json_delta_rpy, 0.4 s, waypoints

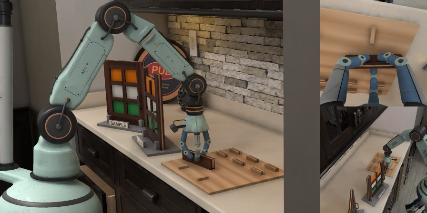R 358 -256 42, -1 0 -100, 72 69 0, 24, tips 0 -19 146, 17 9 145, -19 11 146. Base. Camera -1045 -1320 615, 74 64 -22, 65 -76 -5

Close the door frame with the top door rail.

{"arm": {"position": {"x": 0.0, "y": 0.0, "z": 7.0}, "grip": 0.07, "thumb": {"thumb_x": 0.0, "thumb_y": 2.0, "thumb_z": -0.4}, "index": {"index_x": -2.1, "index_y": 1.0, "index_z": -0.8}, "middle": {"middle_x": 5.0, "middle_y": -3.0, "middle_z": -2.0}}, "base": {"forward": 0.1, "left": -0.2, "turn_left": 0.0}}
